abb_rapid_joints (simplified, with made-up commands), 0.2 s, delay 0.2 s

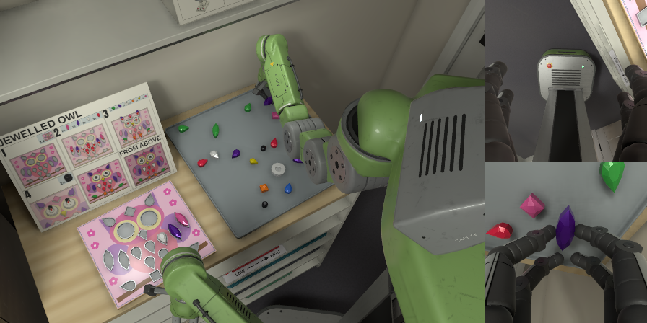R joints 70 34 5 61 134 113 104, 242 -746 55, -10 -18 -98, 85 -53 1, 18, tips 18 -18 146, 18 16 146, -18 13 145, -18 -11 145. L joints -32 -33 86 58 124 142 -114, 389 6 136, 0 0 -100, 0 -100 0, 126, tips 18 74 147, 18 -74 147, -18 -74 147, -18 74 147. Torso joints 745. Base. Camera 291 284 1224, 2 -54 -84, -99 -11 5
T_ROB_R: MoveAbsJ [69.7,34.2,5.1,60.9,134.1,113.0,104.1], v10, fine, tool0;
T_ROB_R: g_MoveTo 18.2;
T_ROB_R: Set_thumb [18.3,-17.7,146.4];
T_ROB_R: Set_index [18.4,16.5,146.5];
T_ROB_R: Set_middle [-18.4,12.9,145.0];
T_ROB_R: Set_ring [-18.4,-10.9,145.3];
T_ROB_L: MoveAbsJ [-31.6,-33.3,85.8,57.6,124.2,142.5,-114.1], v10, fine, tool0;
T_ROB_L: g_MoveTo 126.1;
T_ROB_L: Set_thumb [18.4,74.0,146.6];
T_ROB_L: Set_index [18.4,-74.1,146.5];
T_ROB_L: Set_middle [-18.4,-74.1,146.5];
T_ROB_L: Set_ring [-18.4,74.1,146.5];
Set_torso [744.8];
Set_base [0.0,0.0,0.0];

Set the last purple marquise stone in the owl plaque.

T_ROB_R: MoveAbsJ [59.8,17.6,12.8,77.5,127.6,124.6,94.9], v400, fine, tool0;
T_ROB_R: g_MoveTo 3.6;
T_ROB_R: Set_thumb [18.3,-14.6,145.6];
T_ROB_R: Set_index [18.4,11.4,145.0];
T_ROB_R: Set_middle [-18.4,12.8,145.1];
T_ROB_R: Set_ring [-18.4,-10.8,145.3];
T_ROB_L: MoveAbsJ [-31.7,-33.4,85.8,57.7,124.2,142.5,-114.1], v10, fine, tool0;
Set_base [0.0,0.1,0.0];
